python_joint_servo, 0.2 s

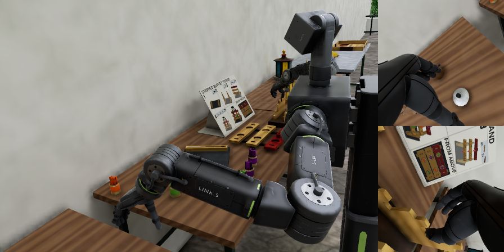R joints 43 100 -72 59 112 -23 -45, 322 -827 160, -9 -52 -85, 99 -16 0, 33, tips 12 17 105, 18 62 106, 3 63 106, -10 63 102, -23 65 92. L joints 121 106 -104 101 88 -70 -4, 400 549 251, 0 0 -100, -100 0 0, 81, tips 13 10 103, 18 -89 104, 3 -90 105, -11 -90 102, -24 -88 86. Torso joints 739. Base. Camera -9 1044 728, 43 -83 -36, -90 -42 -9
right.servo_j([0.750, 1.749, -1.254, 1.025, 1.948, -0.405, -0.790])
right.gripper.move(0.033)
right.move_thumb(0.012, 0.017, 0.105)
right.move_index(0.018, 0.062, 0.106)
right.move_middle(0.003, 0.063, 0.106)
right.move_ring(-0.010, 0.063, 0.102)
right.move_little(-0.023, 0.065, 0.092)
left.servo_j([2.110, 1.844, -1.814, 1.768, 1.529, -1.228, -0.072])
left.gripper.move(0.081)
left.move_thumb(0.013, 0.010, 0.103)
left.move_index(0.018, -0.089, 0.104)
left.move_middle(0.003, -0.090, 0.105)
left.move_ring(-0.011, -0.090, 0.102)
left.move_little(-0.024, -0.088, 0.086)
torso.move(0.739)
base.move(0.000, 0.000, 0.000)

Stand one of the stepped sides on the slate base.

right.servo_j([0.774, 1.710, -1.283, 0.961, 2.009, -0.405, -0.867])
right.gripper.move(0.027)
right.move_thumb(0.012, 0.022, 0.105)
right.move_index(0.018, 0.057, 0.106)
right.move_middle(0.003, 0.059, 0.106)
right.move_ring(-0.010, 0.059, 0.102)
right.move_little(-0.023, 0.062, 0.092)
left.servo_j([2.110, 1.843, -1.813, 1.768, 1.529, -1.228, -0.072])
